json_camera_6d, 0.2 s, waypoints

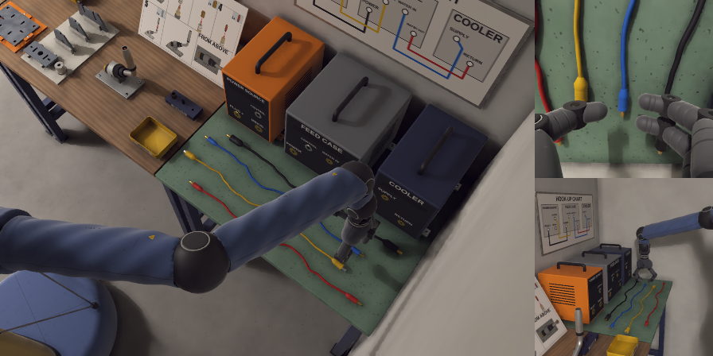R 256 197 1487, 9 50 86, 65 -69 33, 36, tips 0 -32 158, 15 26 161, -15 26 161. Base. Camera 2281, -1 -45 -90
{"arm": {"position": [0.256, 0.197, 1.487], "rotation": [-0.758, -0.526, 0.385, 0.646, -0.687, 0.334], "gripper": 0.036, "thumb": [0.000, -0.032, 0.158], "index": [0.015, 0.026, 0.161], "middle": [-0.015, 0.026, 0.161]}, "base": [0.000, 0.000, 0.000]}

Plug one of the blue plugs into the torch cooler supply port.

{"arm": {"position": [0.257, 0.203, 1.498], "rotation": [-0.757, -0.525, 0.389, 0.647, -0.682, 0.340], "gripper": 0.029, "thumb": [0.000, -0.027, 0.159], "index": [0.015, 0.024, 0.160], "middle": [-0.015, 0.024, 0.160]}, "base": [0.000, 0.000, 0.000]}
